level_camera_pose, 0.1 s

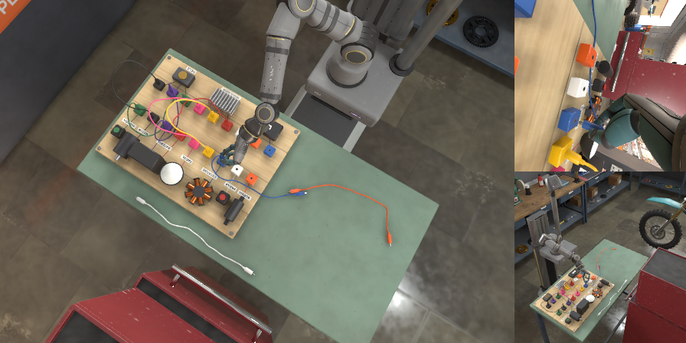R -108 1096 318, -78 63 4, -4 2 -100, 1, tips 13 31 103, 14 50 105, 5 38 53. Base. Camera 1159, 0 97 24, 100 0 0
R473774329422563504496502400001t500500500i500500500m500500500 B500500500

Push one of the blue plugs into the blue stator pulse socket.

R473773329422563504496502400000t502517493i502484493
